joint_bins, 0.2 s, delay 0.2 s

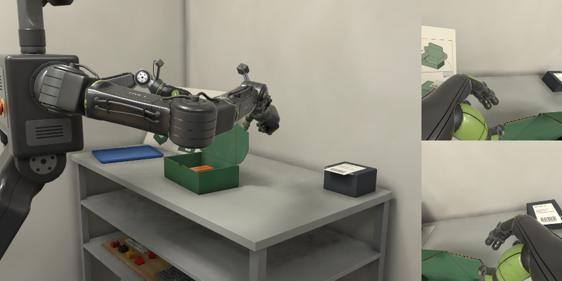R joints 71 58 -68 93 90 -38 52, 596 -193 212, 8 76 -64, 99 -11 -1, 33, tips 15 23 125, 23 71 126, 6 71 126, -10 41 66, -22 39 60. L joints 62 54 -52 91 86 -46 50, 602 197 213, 7 -76 -64, -99 -11 1, 33, tips 15 -23 125, 24 -70 126, 7 -71 125, -10 -41 66, -21 -39 59. Torso joints 432. Base. Camera -220 -1234 442, 53 83 -20, 84 -54 0

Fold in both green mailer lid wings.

125 125 127 129 124 133 129 86 128 128 128 128 128 128 128 128 128 128 128 128 128 128 128 126 125 126 129 122 131 132 86 128 128 128 128 128 128 128 128 128 128 128 128 128 128 128 128 128 128 128
